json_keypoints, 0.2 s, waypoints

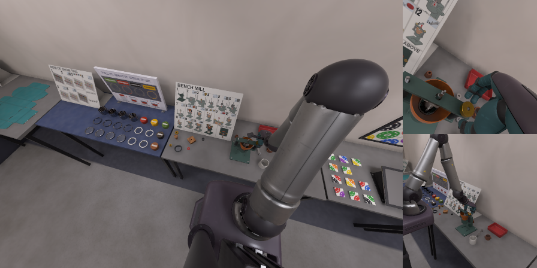R 453 -57 1011, 0 0 -100, 100 -9 0, 36, tips 14 21 124, 22 73 126, 6 71 124, -10 42 59, -22 41 53. Base. Camera 8 172 1716, 50 14 -85, 26 -97 0
{"arm": {"points": [453.2, -57.4, 1131.4, 425.1, -54.6, 1011.5, 480.7, -59.5, 1011.3], "thumb": [13.7, 21.2, 123.9], "index": [22.3, 73.3, 125.5], "middle": [6.1, 70.8, 124.3], "ring": [-10.4, 41.7, 58.5], "little": [-22.1, 40.9, 53.4]}, "base": [0.0, 0.0, 0.000]}

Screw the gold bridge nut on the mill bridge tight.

{"arm": {"points": [453.2, -57.5, 1131.3, 424.0, -54.5, 1011.4, 481.8, -59.5, 1011.2], "thumb": [14.7, 21.2, 123.9], "index": [23.9, 73.0, 124.8], "middle": [6.1, 73.8, 125.3], "ring": [-10.4, 40.3, 62.6], "little": [-20.9, 39.3, 57.8]}}
